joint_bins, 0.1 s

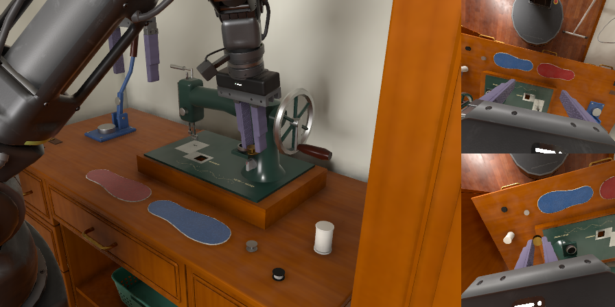R joints 19 28 36 97 -44 62 34, 563 -167 207, 17 0 -99, 0 100 0, 21. L joints -44 25 -34 85 -6 78 13, 516 126 312, 0 0 -100, 0 100 0, 110. Torso joints 557. Camera -31 -630 515, 69 61 -40, 66 -75 -1

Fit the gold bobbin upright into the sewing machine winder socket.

117 139 127 113 125 136 132 42 128 128 128 128 128 128 128 255 128
